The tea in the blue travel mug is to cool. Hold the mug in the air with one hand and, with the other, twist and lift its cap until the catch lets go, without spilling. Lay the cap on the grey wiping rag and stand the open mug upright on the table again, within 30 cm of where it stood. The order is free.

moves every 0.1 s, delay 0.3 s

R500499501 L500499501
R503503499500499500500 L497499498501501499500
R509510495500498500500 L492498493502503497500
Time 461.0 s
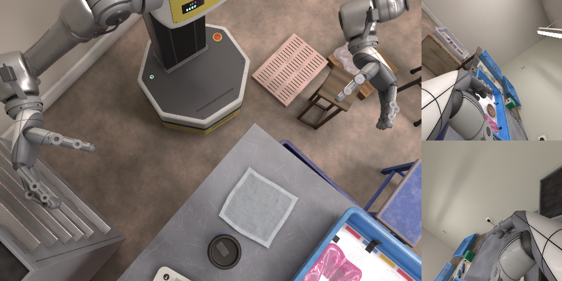C578 R431655267586515451450504413104t509490633i525612635m507613635r489613631e359717341 L585678307452505412413486547104t509510633i525388635m507387635r489387631e622717428

R515518488499497501500 L486497486504505494500
R521525483499495501500 L480496479505506492500
R524531480500494501500 L476495475506507491500
R526534479500494501500 L474494474507508490500
R528535479500494501500 L473494473508508489500
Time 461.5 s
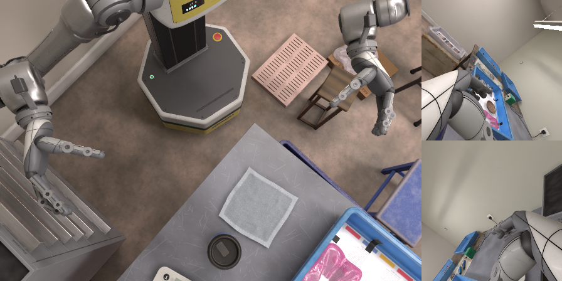C578 R436660263588516454454503412104t509490633i525612635m507613635r489613631e361720341 L581678302448512415414489551104t509510633i525388635m507387635r489387631e623713424

R528535478500494501500 L472494473508509489500
R528535477500494501500 L473494472508509490500
R528535477500494501500 L473494472507509490500
R529535478499494501500 L473494472507508489500
R529535478499494501500e519512489 L472494473507508489500
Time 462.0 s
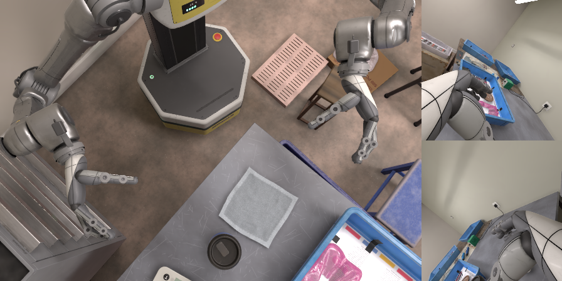C578 R449677252592517464463502407104t509490633i525612635m507613635r489613631e369729339 L567677288441532426421497561104t509510633i525388635m507387635r489387631e624700403

R528535477500494501500e519511487 L472494473507509490500
R528535477500493501500e519508485 L472494472508509490500
R528535477500493502500 L472494472508508489500
R528536477500494502500 L472494472507508489500
R526533479500495501500 L474495474506507490500e473479467
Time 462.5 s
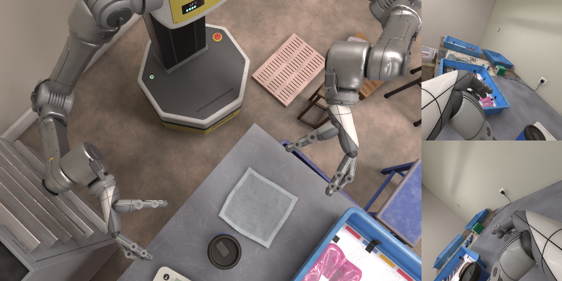C578 R467699238596518477476501403104t509490633i525612635m507613635r489613631e378736333 L550675271438555444433502575104t509510633i525388635m507387635r489387631e617685382

R523527482500496501500 L478496478505506492500e475484473
R518520487499497501500 L483496484504505494500e477488478
R513514491499497500500 L487496489503504495500
R508510495 L492498494
L497498498500501499500
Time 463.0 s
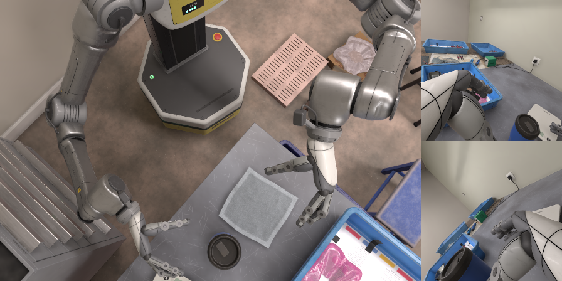C578 R480716228597520487486501401104t509490633i525612635m507613635r489613631e387739325 L537674258443571459444503583104t509510633i525388635m507387635r489387631e604672363

L500499501500500500500
hold
hold
hold
L501499502
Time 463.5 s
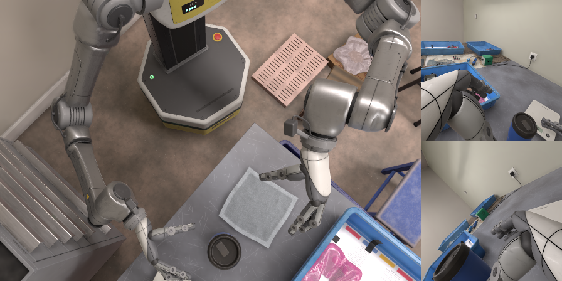C578 R483720225597520489489500401104t509490633i525612635m507613635r489613631e391739323 L533673255445575464448503585104t509510633i525388635m507387635r489387631e599669359

R501497502 L502498503
R501497503
hold
hold
R501499501 L500499501
R507500501
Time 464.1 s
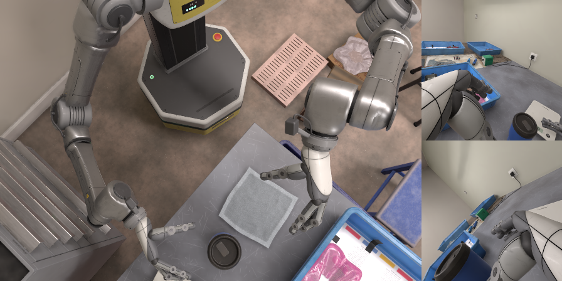C578 R484720225597520489489500401104t509490633i525612635m507613635r489613631e391739323 L534673255445575464448503585104t509510633i525388635m507387635r489387631e599669359

R514503500
R522506499500500501500
R528507499e521508490
R532508499e525510491
R532509499e526508491
R528507499e523506493
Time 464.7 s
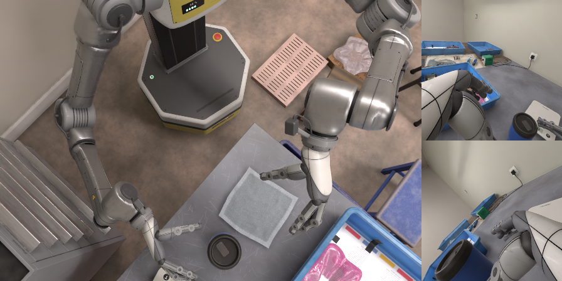C578 R488721225597521489489500401104t509490633i525612635m507613635r489613631e395740322 L534673255445575464448503585104t509510633i525388635m507387635r489387631e599669359

R522505500t500501500i500499500m500498500r500498500
R515503500t501505501i500495501m500495500r500495500
R509502501t501508500i500492500m500492500r500492500
R504500501t502510500i500491500m500490500r500490500
Rt500499500i500491500m500490500r500490500
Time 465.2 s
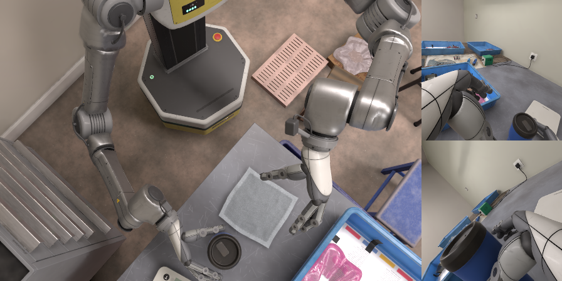C578 R505727223597521489489500401104t509490633i525612635m507612635r489613631e407744318 L534673255445575464448503585104t509510633i525388635m507387635r489387631e599669359

Ri500495500m500490500r500495500
Rt501511501m500501500r500497500
Rt502529501i499491501m500499500
Rt503542497i499483501m500495500
Rt502542493i499479499m500490499r500499500
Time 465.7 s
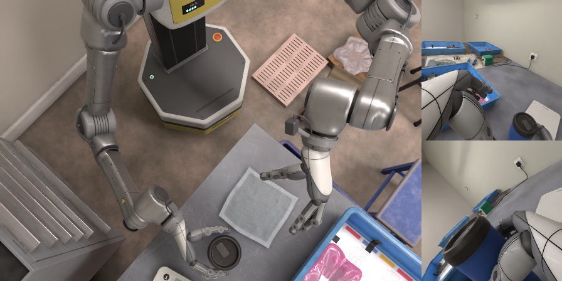C578 R507728223597521489489500401088t509494634i525598636m506597635r489599631e409745317 L534673255445575464448503585104t509510633i525388635m507387635r489387631e599669359

Rt502539493i499476499m500490499r500493500
Rt502540492i499473498m500486499r500492500
Rt502540492
Rt502541492r500493500
Rt502542492i498476498m499488499r500493500
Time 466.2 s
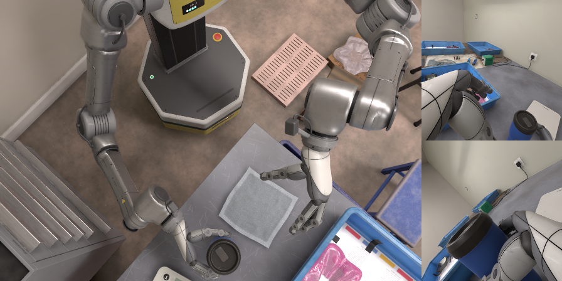C578 R507728223597521489489500401073t512509635i525597636m507598635r489598631e409745318 L534673255445575464448503585104t509510633i525388635m507387635r489387631e599669359

R500497501t502542492 L499499501
R500493501t502542492 L494500496501501498500
R500487502t502542492 L487501489502502496500
R500479502500497500500t502542492 L479502481503503495500
R501473503500495500500t502542492 L474504476504504493500
